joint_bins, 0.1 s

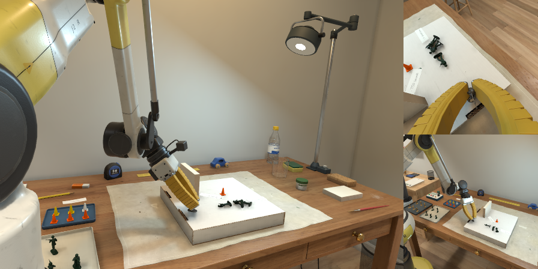R joints -59 53 159 -39 88 88, 441 374 80, 56 -30 -78, -47 -88 0, 6. Torso joints 129. Camera 142 -252 420, 43 88 -19, 90 -43 5

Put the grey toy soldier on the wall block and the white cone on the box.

128 120 127 129 122 120 16 128
